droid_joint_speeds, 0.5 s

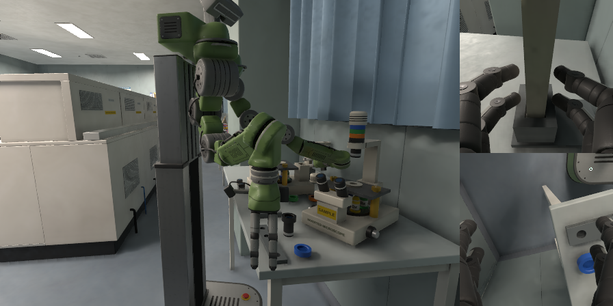R joints 59 -52 86 76 125 142 -24, 232 -446 893, 0 0 -100, 0 100 0, 126, tips 18 -74 147, 18 74 147, -18 74 147, -18 -74 147. L joints 4 29 27 16 62 133 -28, 492 455 892, -43 87 -25, 90 43 -4, 37, tips 18 26 146, 18 -27 147, -18 -26 146, -18 27 146. Torso joints 712. Base. Camera 231 -964 1195, -14 98 -17, 99 14 -2

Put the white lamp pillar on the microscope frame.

[0.00, 0.00, 0.00, 0.00, 0.00, 0.00, 0.00, 0.00, 0.000, 0.000, 0.000, 0.000, 0.000, 0.000, 0.000, 0.000, 0.000, 0.000, 0.000, 0.000, 0.00, 0.00, 0.00, 0.00, 0.00, 0.00, 0.00, 0.84, 0.000, -0.011, 0.000, 0.000, 0.013, 0.000, 0.000, 0.013, 0.000, 0.000, -0.010, 0.000, 0.000, 0.000, 0.000, 0.000]
